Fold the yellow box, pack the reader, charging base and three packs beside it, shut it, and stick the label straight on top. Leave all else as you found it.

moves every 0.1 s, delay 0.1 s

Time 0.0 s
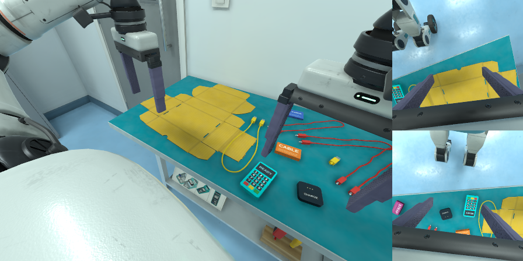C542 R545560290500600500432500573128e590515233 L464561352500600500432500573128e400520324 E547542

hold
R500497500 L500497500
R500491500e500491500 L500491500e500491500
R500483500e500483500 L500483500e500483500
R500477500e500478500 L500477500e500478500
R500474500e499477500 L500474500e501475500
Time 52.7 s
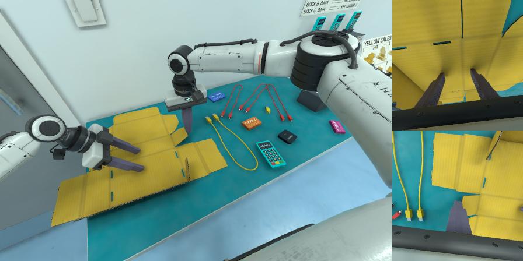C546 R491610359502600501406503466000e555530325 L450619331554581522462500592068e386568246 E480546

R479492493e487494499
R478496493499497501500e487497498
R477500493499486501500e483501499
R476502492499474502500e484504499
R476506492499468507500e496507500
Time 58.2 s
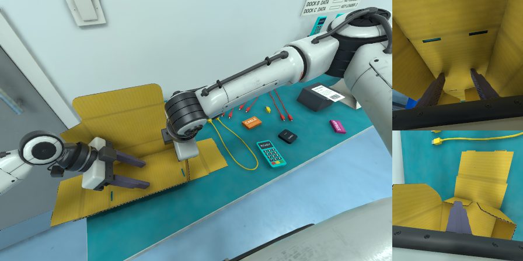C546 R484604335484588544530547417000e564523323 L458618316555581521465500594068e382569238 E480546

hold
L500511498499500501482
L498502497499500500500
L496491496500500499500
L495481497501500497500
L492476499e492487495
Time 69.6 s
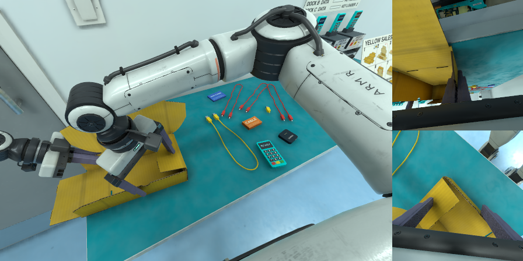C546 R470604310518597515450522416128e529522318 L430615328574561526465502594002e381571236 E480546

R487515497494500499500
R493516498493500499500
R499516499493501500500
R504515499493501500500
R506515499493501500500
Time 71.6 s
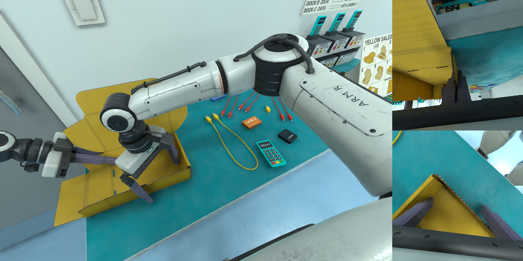C546 R473615309516599500448508415128e534530321 L432615328576560527464503593002e381571235 E480546

R508492506506504502500
R518496509504503501500
R520498509
R516500507
R513504505
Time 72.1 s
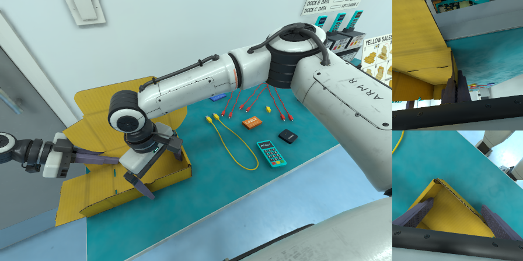C546 R477613312512599505447511416127e540527322 L433615329576559527464503593002e382572235 E480546

R510508504
R509511504
R509511503
R509512503
R509514503
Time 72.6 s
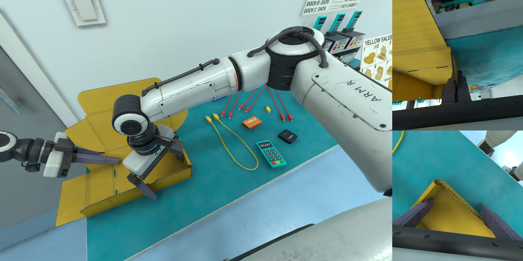C546 R477615312513599507447513416127e539529322 L433615329575561527464503593003e381571236 E480546

hold
hold
hold
hold
R495497496495501506500
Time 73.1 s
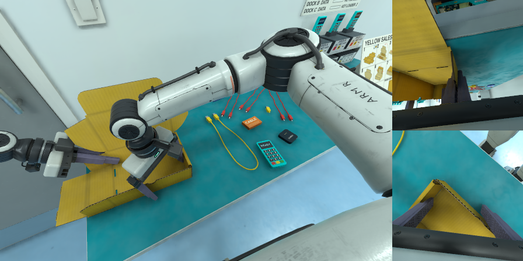C546 R477616312514599508447515417127e538529322 L433615329574561527464503593002e381571236 E480546

R483487491492498512460
R487487491492492515460e526498505
R498495493495486515460e537503506
R505500495497483515460e541507505
R506501495497483514460e539509502
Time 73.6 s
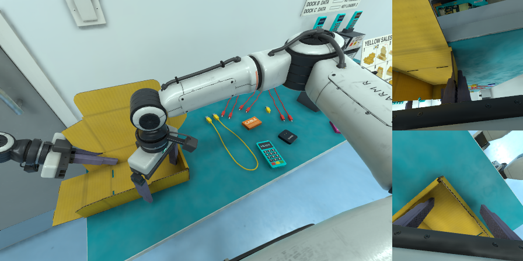C546 R474614308489599498464494407100e554531324 L431616328575560526465503594002e381571235 E480546

R505501494497483514470
R506501495497482513460
R503501497500481514460
R501504499504481515476
R500504500505480516500
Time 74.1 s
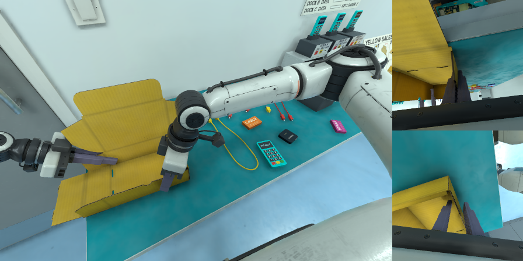C546 R476613306464593489501489401025e574537323 L431615328575560526465503594002e381571235 E480546

R500503499505480516500
R500503499505481516500
R500503499505482515475
R500502500504489509500
hold
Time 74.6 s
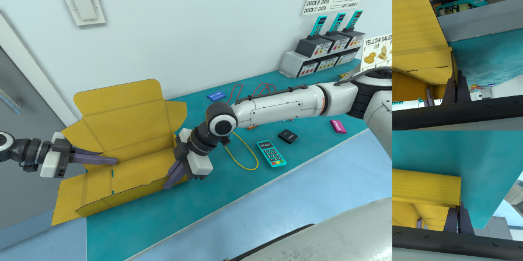C546 R476614305445582483535503406003e587545318 L431615328575561526465503594002e381571236 E480546

R501501501500500500500
hold
hold
L500500500500500500500
hold
hold
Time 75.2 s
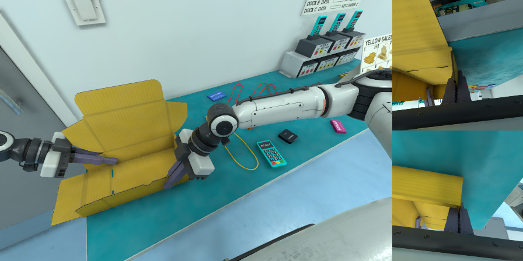C546 R477614305445582482535504407003e587545318 L432615328575561526465503594002e381571235 E480546

R500500500
L500500500500500500540
R500501500 L500500500500500500540
R500503500 L500500500500500500540
R500504500 L500501500500500500540
R500505500 L499501500500500500526
L491500497499500504500
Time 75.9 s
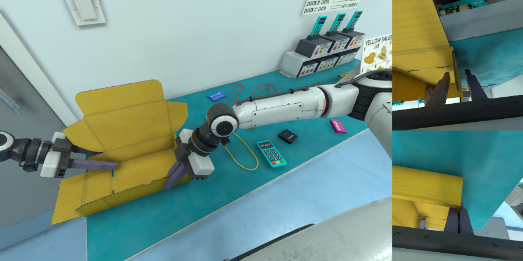C546 R476615305445582483535504406003e587545318 L431615328575561526465502594042e381571235 E480546

L482498492498500509500
L478496490497500511500
R501505499 L479494490497501511500
L482494490496501512500
L486498488495500514500
